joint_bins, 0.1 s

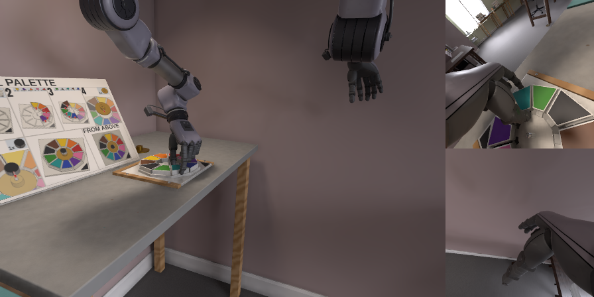R joints 4 -2 105 162 72 -171, 505 -191 241, 0 -17 -99, 98 -22 4, 96, tips 15 -12 123, 26 105 124, 5 106 125, -16 106 122, -40 102 103. L joints -35 3 98 36 -82 -116, 46 208 29, -10 4 -99, 32 95 1, 31, tips 14 -14 124, 23 -74 125, 5 -45 63, -12 -43 56, -28 -40 51. Torso joints 717. Base. Camera -530 -287 286, 83 50 -25, 53 -85 5

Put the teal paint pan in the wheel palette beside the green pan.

128 128 128 128 128 128 255 128 128 128 128 128 128 128 128 128 128 128 128 128 128 128 127 128 131 128 126 129 91 128 131 128 128 125 128 128 128 128 128 128 128 128 128 128 128 128 128 128
